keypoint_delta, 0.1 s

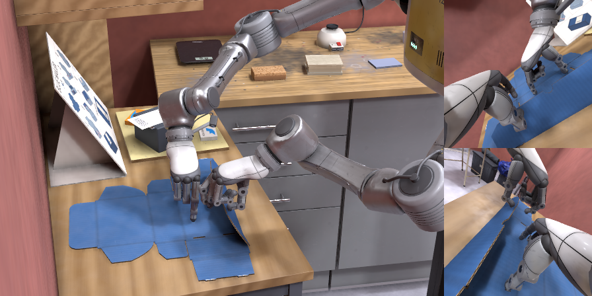R -81 895 1393, -1 100 -1, 14 0 -99, 66, tips 10 -5 134, 16 107 135, 7 47 80, -11 44 71. L -7 854 1307, -24 97 -4, 95 25 17, 15, tips 17 -32 123, 17 -79 123, 7 -47 80, -11 -43 72. Base. Camera 911, 0 47 88, 100 1 0

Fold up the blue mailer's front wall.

R501522499504498492500503522t502510502i502494502m500500500r500499500 L524498502496499499505502501t500501500i500501500m500500500r500500500 B500500500
